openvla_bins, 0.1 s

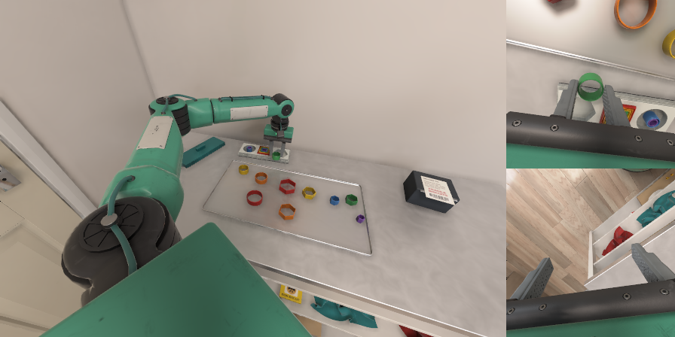R 577 322 64, 0 76 65, -67 -49 56, 110. L 101 -67 805, 0 76 65, -97 -17 19, 35. Base. Head 48 41. Camera 552, 0 -76 -65

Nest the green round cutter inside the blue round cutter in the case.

128 128 128 128 128 128 255 114 119 138 128 128 128 74 128 128 128 128 128
